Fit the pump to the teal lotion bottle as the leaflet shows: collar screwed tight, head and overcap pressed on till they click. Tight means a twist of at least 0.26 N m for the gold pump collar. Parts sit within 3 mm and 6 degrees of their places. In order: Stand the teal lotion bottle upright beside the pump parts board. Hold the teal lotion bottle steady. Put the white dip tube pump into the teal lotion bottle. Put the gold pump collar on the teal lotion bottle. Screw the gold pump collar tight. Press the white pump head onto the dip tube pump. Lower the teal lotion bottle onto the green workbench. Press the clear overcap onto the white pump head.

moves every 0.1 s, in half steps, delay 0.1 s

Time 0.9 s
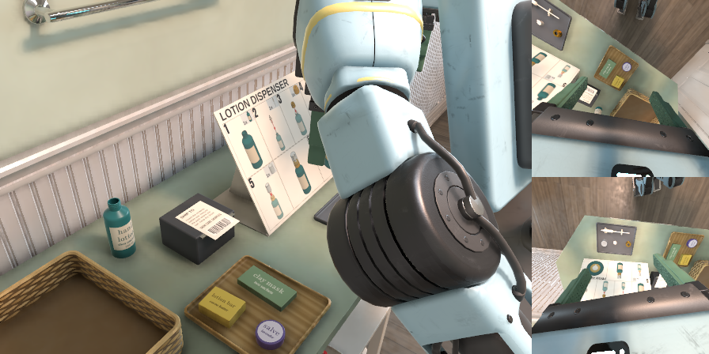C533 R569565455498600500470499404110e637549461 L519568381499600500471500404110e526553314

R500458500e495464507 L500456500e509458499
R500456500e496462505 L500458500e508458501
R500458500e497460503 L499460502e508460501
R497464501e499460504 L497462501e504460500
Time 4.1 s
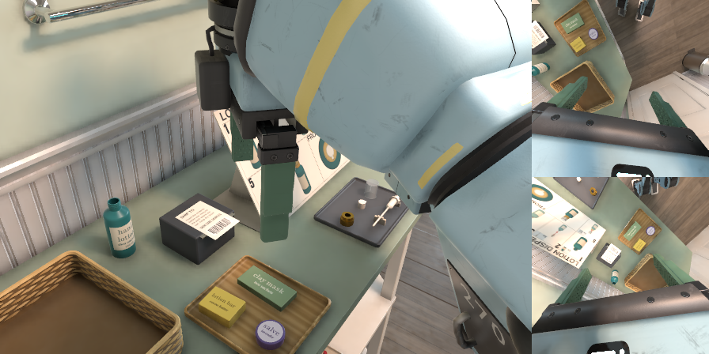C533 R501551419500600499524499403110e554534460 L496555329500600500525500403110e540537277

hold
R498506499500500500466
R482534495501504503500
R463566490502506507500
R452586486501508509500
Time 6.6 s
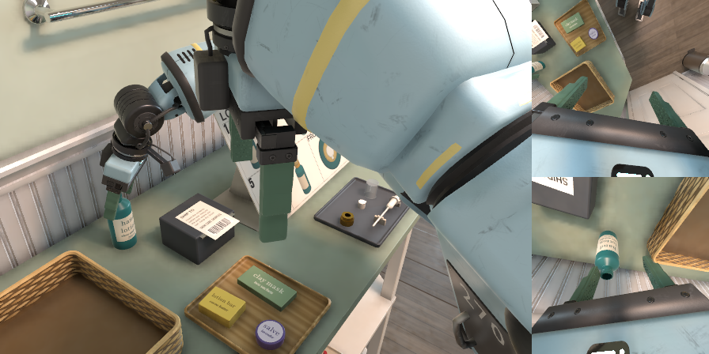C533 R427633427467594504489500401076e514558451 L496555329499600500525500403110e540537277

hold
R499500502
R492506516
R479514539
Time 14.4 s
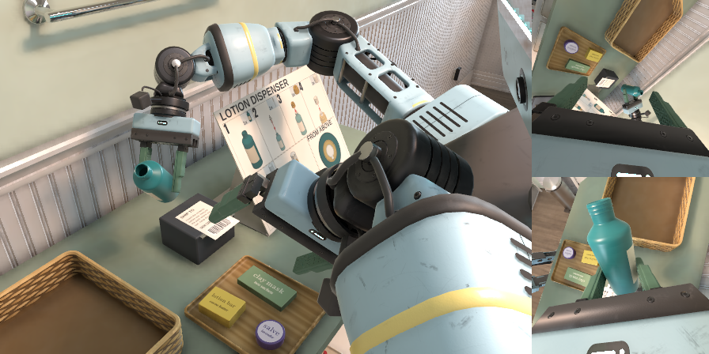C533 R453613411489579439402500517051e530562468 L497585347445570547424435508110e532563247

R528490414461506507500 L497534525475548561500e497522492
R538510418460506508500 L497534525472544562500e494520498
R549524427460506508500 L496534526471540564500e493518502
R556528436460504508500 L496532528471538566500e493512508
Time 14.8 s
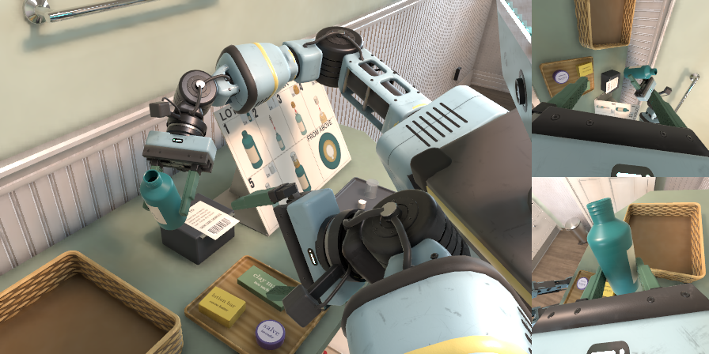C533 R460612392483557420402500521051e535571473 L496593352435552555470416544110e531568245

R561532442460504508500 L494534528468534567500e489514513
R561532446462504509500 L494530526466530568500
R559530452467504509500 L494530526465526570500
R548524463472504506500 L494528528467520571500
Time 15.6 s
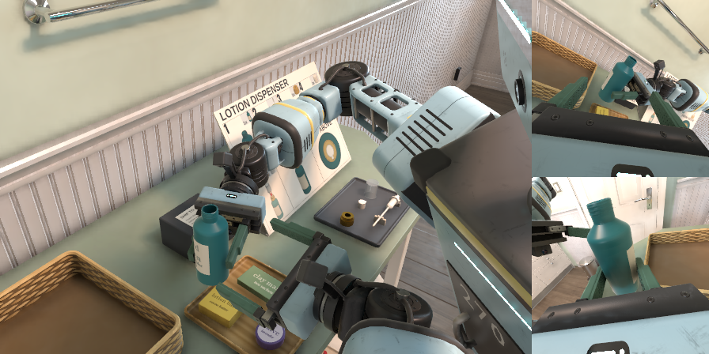C533 R478621375475521406403500526051e545590480 L493608365424507565563481575110e524576258

L496514516479502539500
L499502504493500512500
hold
L501500498
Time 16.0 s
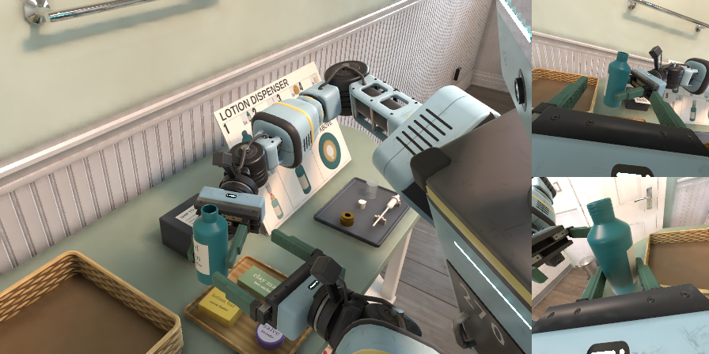C533 R478621376475521406403500526051e544590480 L492609367424500566566500576110e523575263

B499500499
B492499491
R502500501 B479499475
B465499458
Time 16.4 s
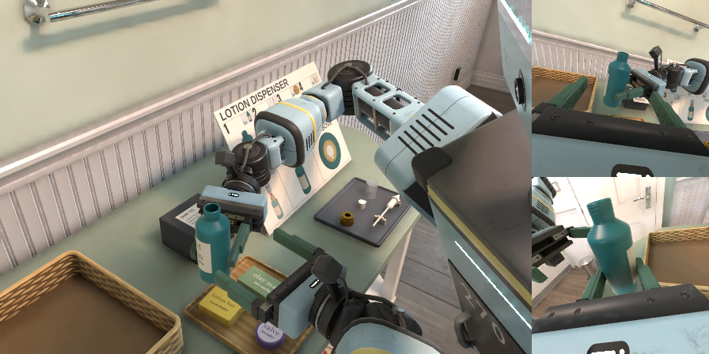C533 R480621378473521406404500528051e547590481 L494610369426501567567499574110e524575264

B453499445
B445499437
B443499435
B447499438
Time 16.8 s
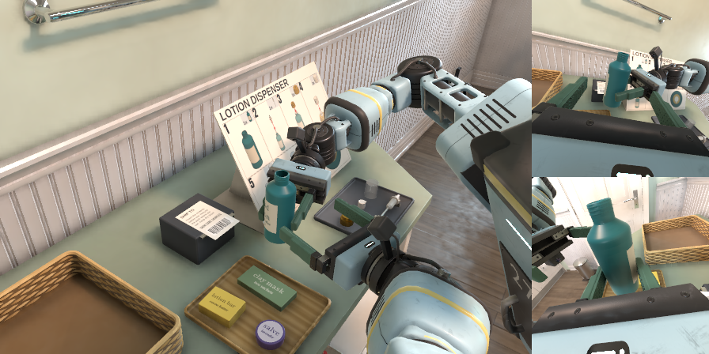C533 R509621404457521412410500544051e588590493 L522609393438500579579500562110e531575282

B453499445
B464499457
B478499473
B492500489
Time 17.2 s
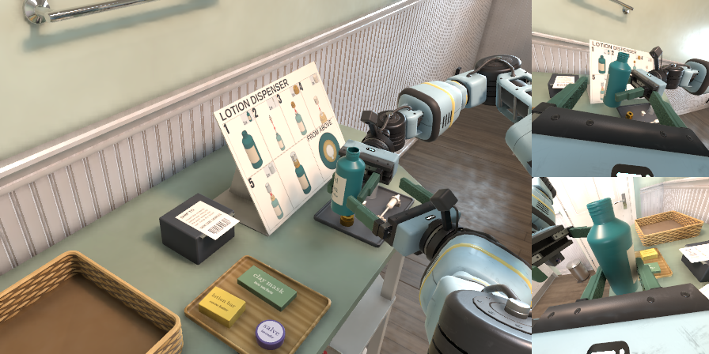C533 R539620422444521420418500557051e633590498 L549609409451500587587500549110e542575300

hold
hold
hold
hold
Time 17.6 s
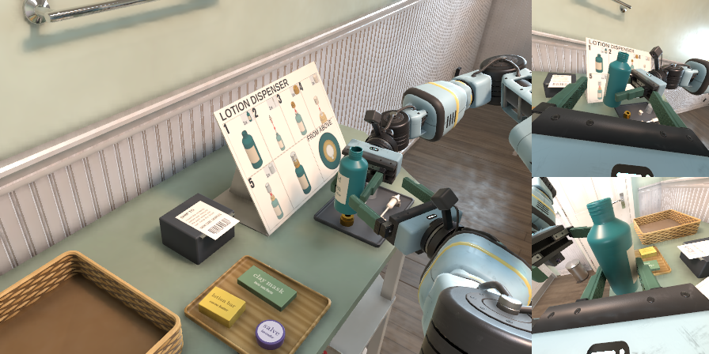C533 R538621423444521420418500558051e638590498 L549610410452500588588499548110e543575302

hold
hold
L497500503500500500474
L489500517
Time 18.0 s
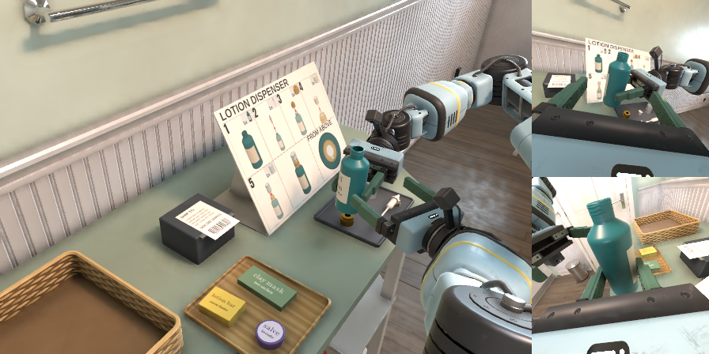C533 R539621423444521420418500558051e638590498 L549609410452500588588500548108e543575302

L479498533500500500462
L470500544
L469500548
L471500547
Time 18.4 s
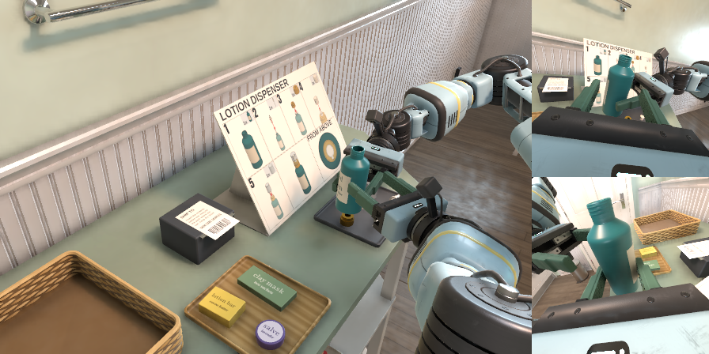C533 R539621423444521420418500558051e638590498 L544609418452500588588500548070e543576305

L474498546
L478498541
L480500535e507502526
L488500519e506502519
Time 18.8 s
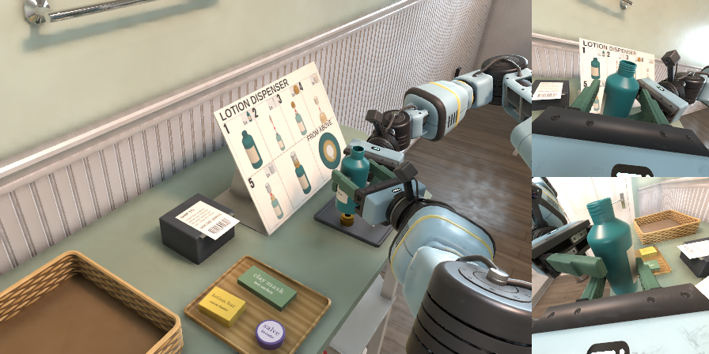C533 R539621423444521420418500558051e638590498 L538609428452500588588500548070e545578313

L498500506e502498505
hold
hold
hold
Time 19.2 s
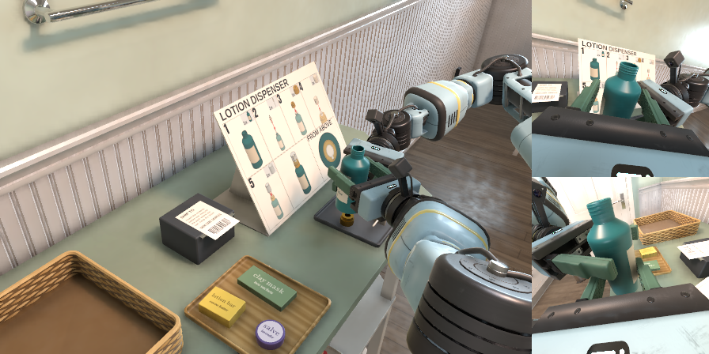C533 R539621423444521420418500558051e638590498 L538609429452500588588500548070e545577314

L500500500500500500460
L500500500502500501460
L500500500502500501460
L500500500500500500460
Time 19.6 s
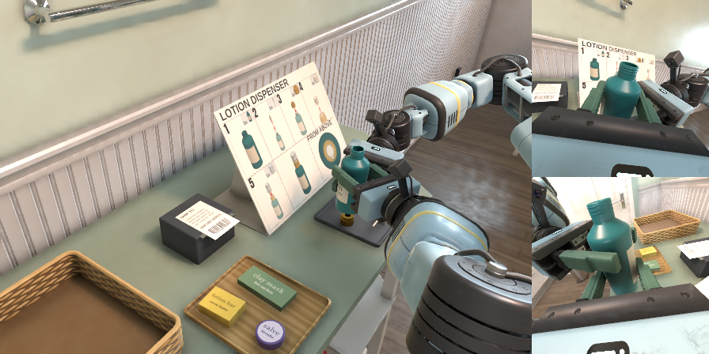C533 R539621423444521420418500558051e638590498 L538609429452500588588500548051e545578314

L500500500500500500490
L500500500500500500490
L500500500500500500490
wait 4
R500500500500500500519
hold
hold
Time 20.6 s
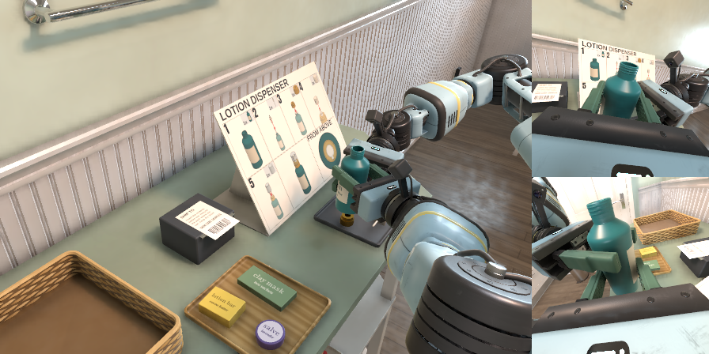C533 R539621423444521420418500558051e638590498 L538609429452500588588500548050e545578314

hold
hold
hold
R517494522500500500514
R534488545
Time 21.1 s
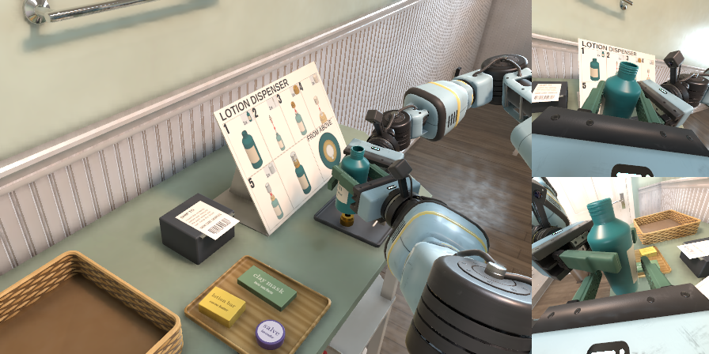C533 R539621423444521420418500558070e638590498 L538609429452500588588500548050e545578314

R549490563506500496500
R557496575512500490500e582554480 L502504501
R563504582521500484500e574532479 L497530503
R568512581527500480500e564518479 L491560507
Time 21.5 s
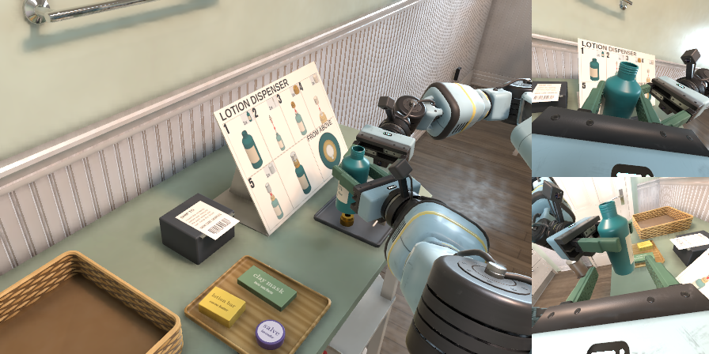C533 R549619436444526421419500558084e655604495 L538610429452500588588500548050e545578314

R568524581530500477500e557512481 L489578511
R566538579530500477460e545506483 L491586514
R563552575529500479460e541504483 L491590514
R560562572529500479463e538500484 L491586512
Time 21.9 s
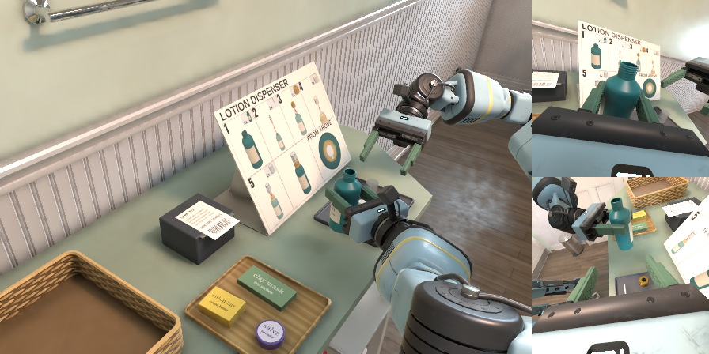C533 R566625456450553431419500559068e670608490 L535628432452500588588500548050e546594318

R557570569529500479500e528494487 L493570508e510564508
R555572564527498478500 L496554505e508560497
R546564554524500481500 L497538501e507544498
R534552539521500484500 L498528499e506526500
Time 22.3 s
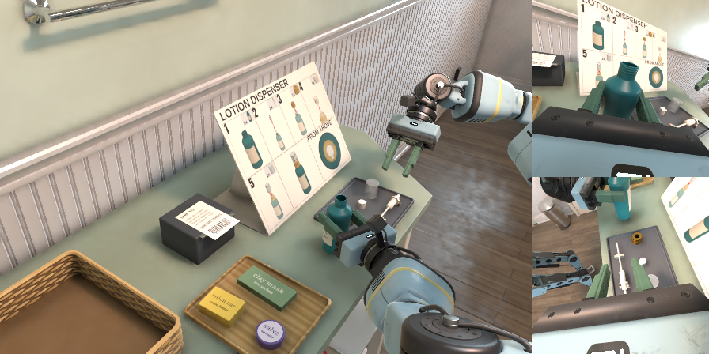C533 R577639470458571443420500560038e675607488 L534641433452500588588500548050e547605319

R519530522 L500516500e504512501
Le502506501
hold
hold
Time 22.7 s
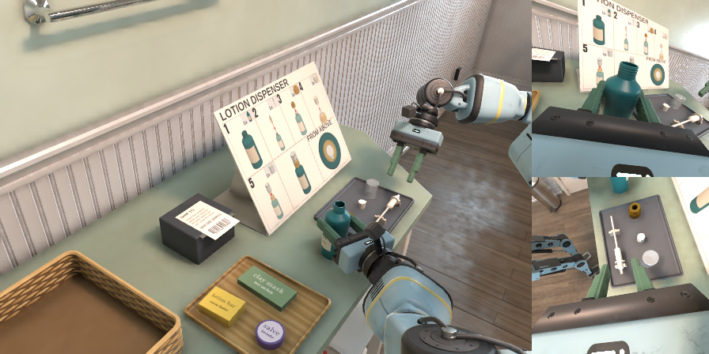C533 R582646475463579450420500560038e677606487 L534644433452499588588500548050e548608319

R500500500
R502504501501500498483
R506524502 L500506500
R507544503 L500504500
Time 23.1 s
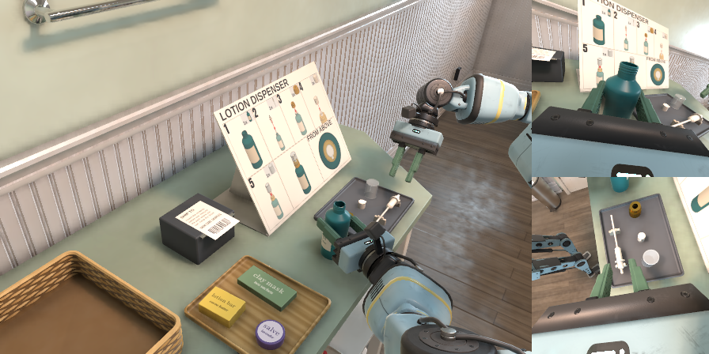C533 R582647475464579451420500560023e677606487 L534644433452499588588500548050e548608319

R509550504
R507548503502498501500 L500502500
R503544503
R501538503
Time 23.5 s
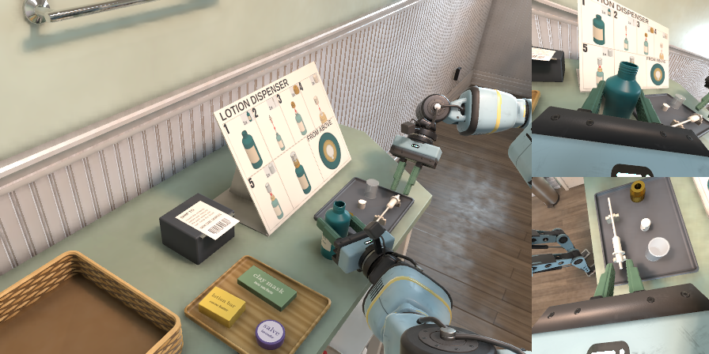C533 R584657476464579451419500559021e678608486 L534644433452500588588500548050e548608319

R500522500
hold
hold
R500500500500500500479
hold
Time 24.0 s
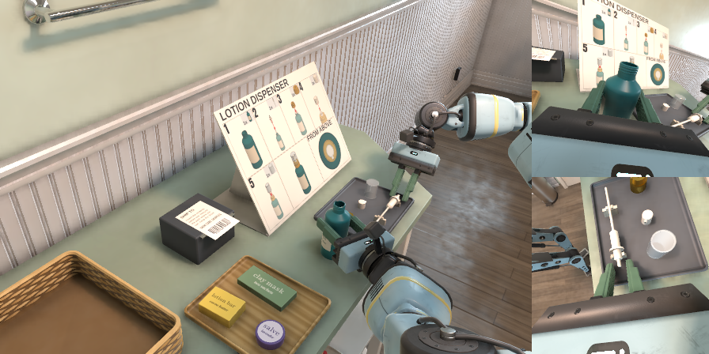C533 R584661476464579451419500559021e678608486 L534644433452500588588500548050e548608319

hold
hold
hold
hold
R500476500
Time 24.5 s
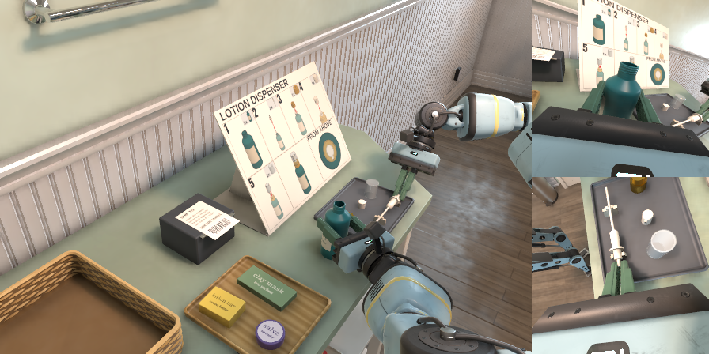C533 R584661476464579451419500559004e678608486 L534644433452500588588500548050e548608319

R498450499498504499500
R495442496493516489500
R492444493487530478500
R487444489483538472500
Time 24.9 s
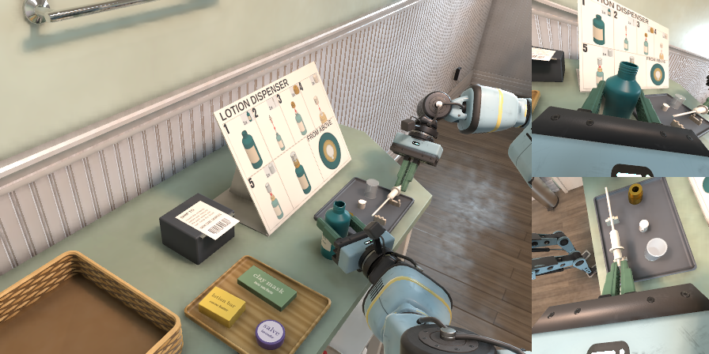C533 R583653475464580451423504563004e678607486 L534644433452500588588500548050e548608319

R485444488481542471500e486472514
R485444488482546469500e482474514
R487446489482546469500e485482511
R487446489482544469500
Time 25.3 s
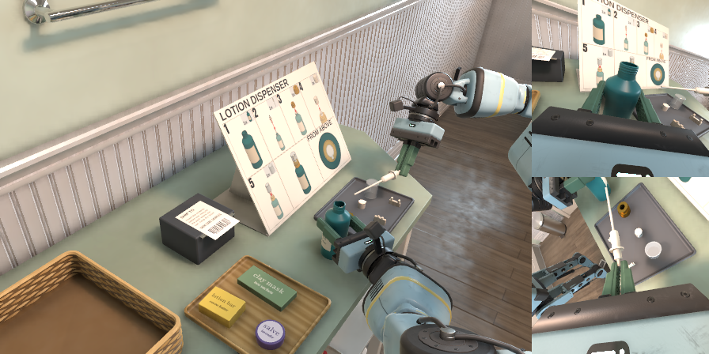C533 R581640473466581452450528582004e675602489 L534644433452500588588500548050e548608319

R485446488481544471500
R485446488482544469500
R483444487482544469500
R482446487482546469500
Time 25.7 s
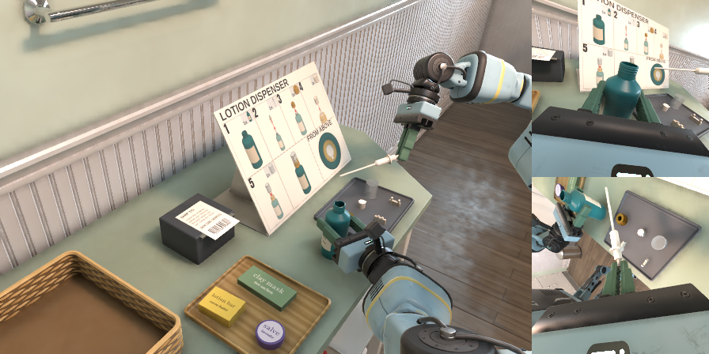C533 R577626470469582451492549587004e668598492 L534644433452500588588500548050e548608319

R480448484482546469500
R477450481480544469500
R474452477479544471500
R472454477481544471500
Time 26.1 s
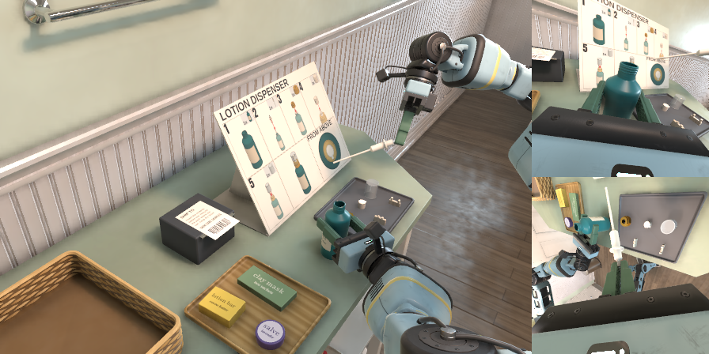C533 R573616467471581450528557577004e662595494 L534644433452500588588500548050e548608319

R469456475482544469500
R466460472482546469500
R466462472482546469500
R464464471482544469500
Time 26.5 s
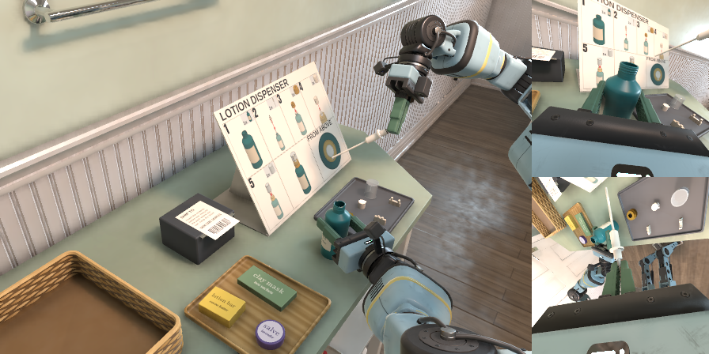C533 R567607461472581448564556553004e652591497 L534644433452500588588500548050e548608319

R463466469482544469500
R461470468481546471500
R459472467481546471500
R459474467482544469500
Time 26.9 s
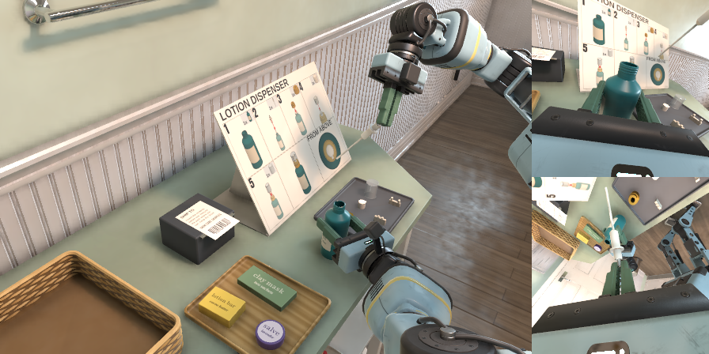C533 R559599454473580446588543519004e642587498 L534644433452500588588500548050e548608319

R457476467482544469500
R456480464481544471500e449486498
R458482465481544471500e450490496
R457482467481544471500
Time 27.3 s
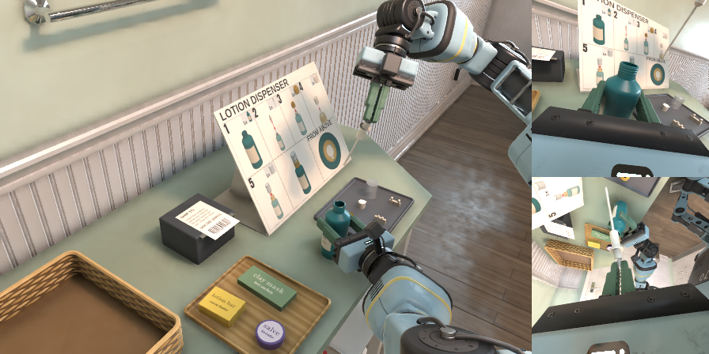C533 R548593445473578444596518479004e628583497 L534644433452500588588500548050e548608319

R460482470482540474500
R477490481489524483500
hold
R500500500500502500500
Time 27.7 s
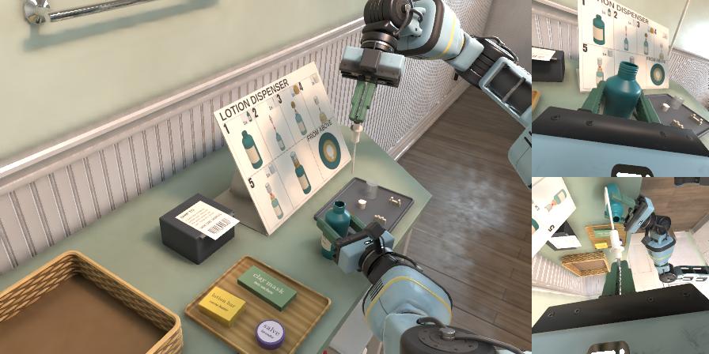C533 R542590440472577442590500456004e622580496 L534644433452500588588499548050e548608319

hold
hold
hold
hold
R490500477490500505500
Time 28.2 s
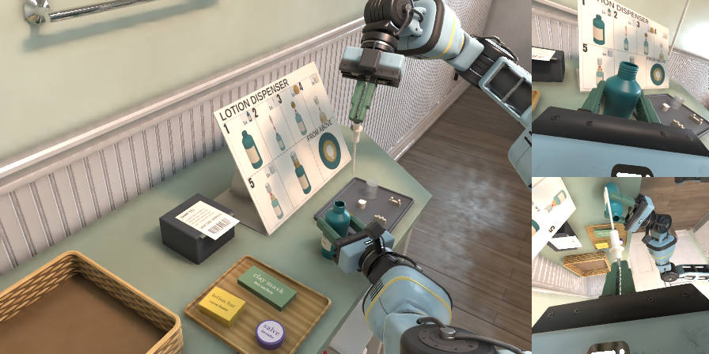C533 R542590440471577443590500456004e622580496 L534644433452500588588500548050e548608319

R478500451479500509500
R473504441476500512500
R475512443478500513500
R484542464484500509500
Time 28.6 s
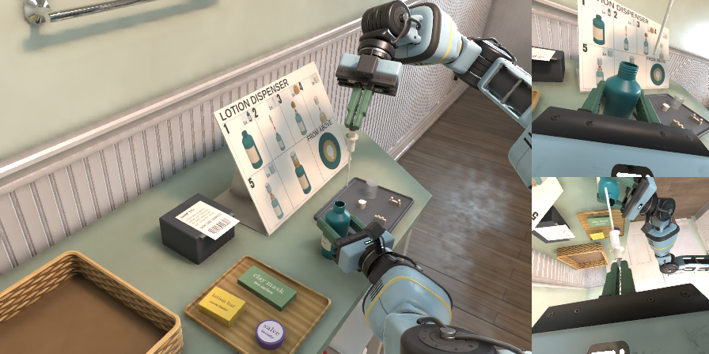C533 R537591430466566433590500455004e621581496 L534644433452500588588500548050e548608319

R494572487e516510504 Le500502500
R500584500
R500584500
R500576500
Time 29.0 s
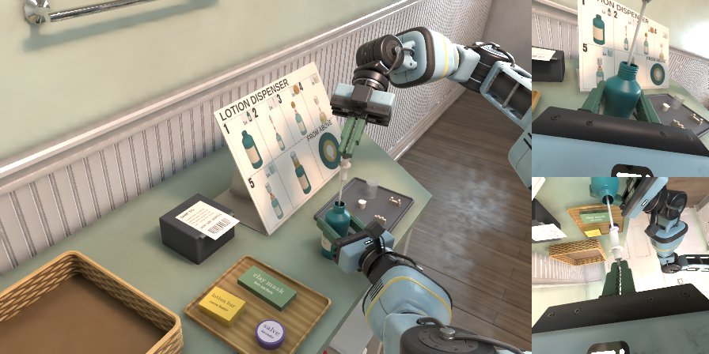C533 R536606427465561429590501456004e624584497 L534644433452500588588500548050e548608319

R499562502
R501550503
R502544501e500498500
R500540500
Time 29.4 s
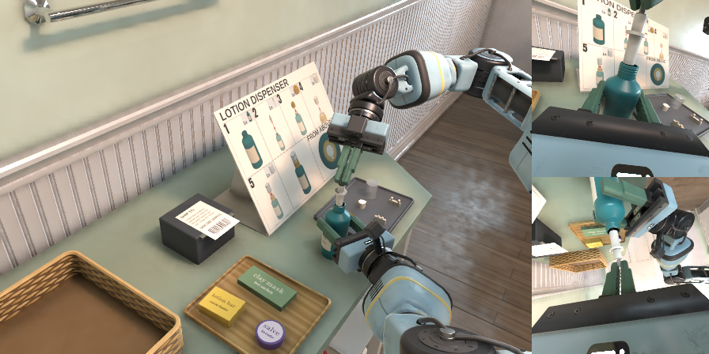C533 R536618427465562430590501455004e625586497 L534644433452500588588500548050e548608319

R498536499
R500524500
R500508500500500500520
hold
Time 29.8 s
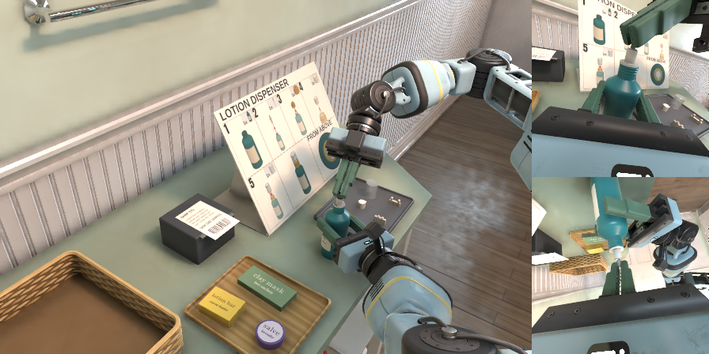C533 R536625427464561429589501455005e625586497 L534644433452500588588500548050e548608319

hold
hold
hold
hold
hold
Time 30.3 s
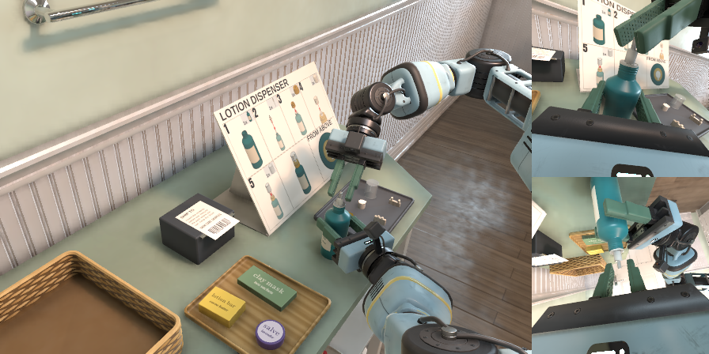C533 R536626427465562430590501455024e625586497 L534644433452500588588500548050e548607319

hold
hold
R497500501
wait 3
R508478514500500500520
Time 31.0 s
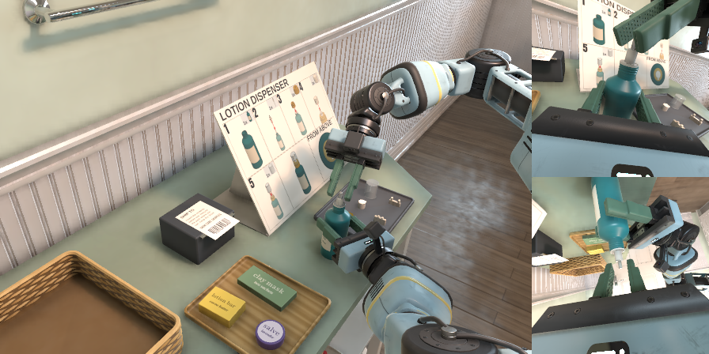C533 R535626427465562430590501455024e625586497 L534644433452500588588500548050e548607319

R513462527503496499528
R519476529508480497500
R519506524515462493500
R517522522520450493500
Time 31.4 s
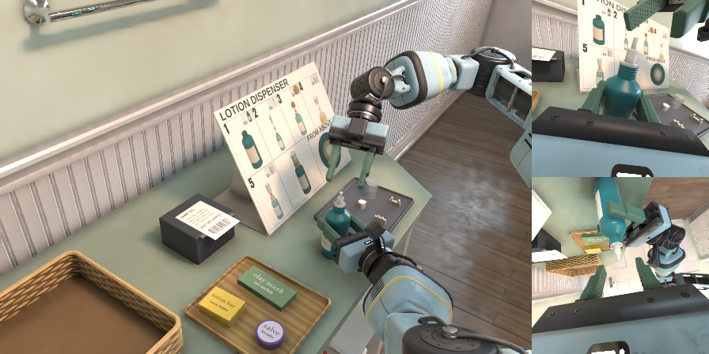C533 R539621433476567429595501469052e624585497 L534644433452500588588500548050e548607319

R516530519523446496500
R516532519524446498500
R516532521524446498500
R515532523525444501500
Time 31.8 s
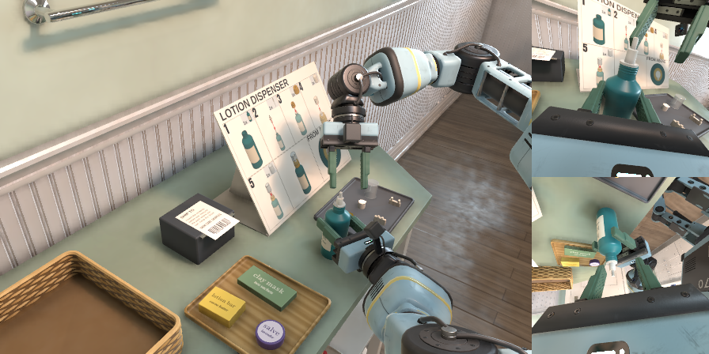C533 R543627436502577437600501505052e616582495 L534644433452500588588500548050e548607319

R515532523524442505500
R512532524524440509500e463498486
R512534526524440511500
R511534528523440513500
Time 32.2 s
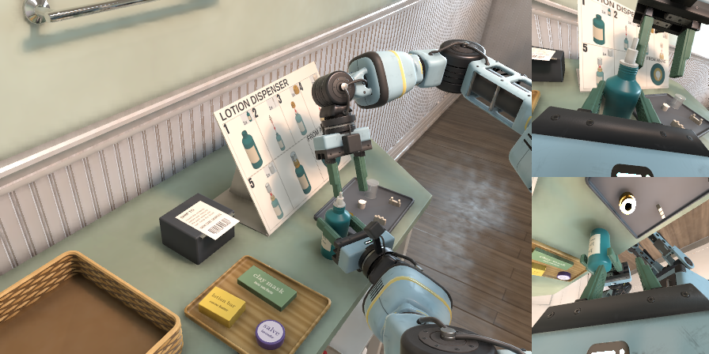C533 R546636442524589461585501553052e604581491 L534644433452500588588500548050e548608319

R508534529523438517500
R506536528520434520500
R505536527517432523500e506506507
R505536527513432527500e518512509
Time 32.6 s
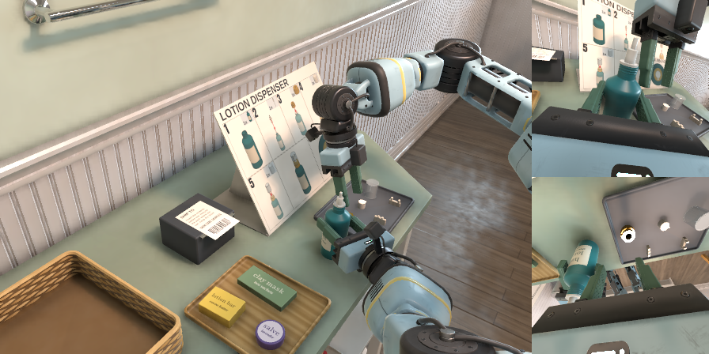C533 R547642448523596484554500584052e603580490 L534644433452500588588500548050e548608319

R505536527511432528500e529506513
R502534524508432531500e537502514
R498532521504436529500e541510516
R499520513501462515500
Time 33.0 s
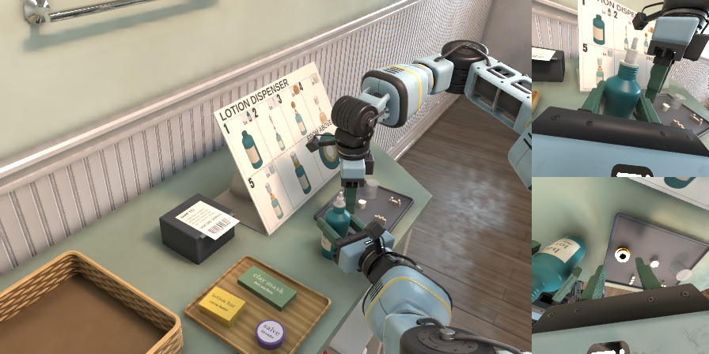C533 R548650453505600500505500600052e609581492 L534644433452500588588500548050e548608319

R500508504500486504500
hold
hold
R503518499500502500492
